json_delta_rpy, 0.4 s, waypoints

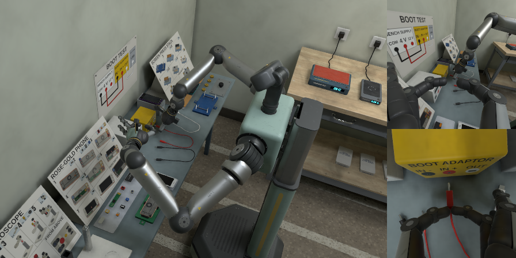R 595 -123 33, 34 -2 -94, 1 -100 2, 0, tips 0 -11 129, 23 84 142, 0 6 131, -23 85 142. L 552 194 340, 23 -95 -21, -97 -23 -2, 16, tips 0 18 129, 23 -102 129, 0 -16 131, -23 -102 129. Base. Camera -1 1288 1473, 21 -70 -68, -93 -36 9

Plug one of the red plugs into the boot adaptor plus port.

{"right": {"position": {"x": 8.4, "y": -1.9, "z": -0.6}, "rotation": {"roll": -0.1, "pitch": 3.9, "yaw": 0.5}, "thumb": {"thumb_x": 0.0, "thumb_y": 3.7, "thumb_z": -2.1}, "index": {"index_x": 0.0, "index_y": -0.6, "index_z": 0.2}, "middle": {"middle_x": 0.0, "middle_y": -5.8, "middle_z": -3.7}, "ring": {"ring_x": 0.0, "ring_y": -0.1, "ring_z": 0.1}}, "left": {"position": {"x": -0.1, "y": 0.0, "z": 0.0}, "rotation": {"roll": 0.1, "pitch": -0.1, "yaw": 0.0}, "grip": 0.12, "thumb": {"thumb_x": 0.0, "thumb_y": 0.0, "thumb_z": -0.2}, "index": {"index_x": 0.0, "index_y": -0.5, "index_z": 0.4}, "middle": {"middle_x": 0.0, "middle_y": -0.3, "middle_z": 0.2}, "ring": {"ring_x": 0.0, "ring_y": -0.5, "ring_z": 0.4}}}
